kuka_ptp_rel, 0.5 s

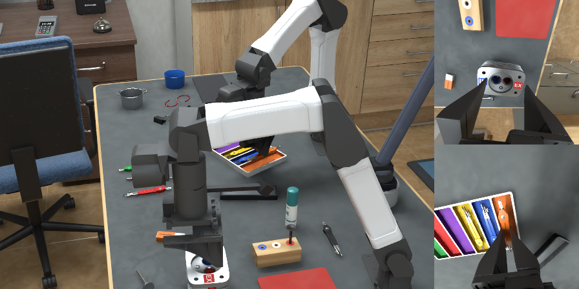R joints 35 3 120 57 90 1, 246 -171 41, 0 -1 -100, -55 84 -1, 12. L joints 1 26 73 82 92 0, 399 298 121, -1 3 -100, 1 100 3, 75. Camera 451 1118 815, -6 -86 -50, -100 7 -1

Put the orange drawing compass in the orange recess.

R: PTP_REL {A1 -0.03, A2 1.41, A3 0.64, A4 -1.56, A5 0.00, A6 -0.18}
R: GRIP(2.5)
